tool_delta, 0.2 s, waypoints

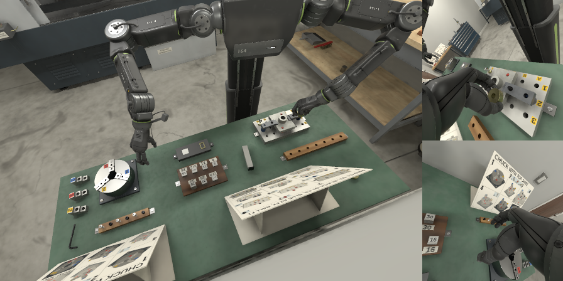R -288 609 363, 0 100 0, -28 0 -96, 65, tips 13 0 104, 20 78 105, 5 78 105, -8 34 56, -18 33 50. L 365 698 604, 0 100 -1, 98 0 -19, 25, tips 12 -19 104, 20 -57 105, 5 -57 105, -9 -35 47, -18 -34 43. Base. Camera 815, -7 83 56, 100 8 0

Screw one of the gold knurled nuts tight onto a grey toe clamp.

R500500500500500500501t500500500m500500500r500501500l500500500 L526483508501501500485t501487497i499506498m500504498r500500500l500500500 B500500500
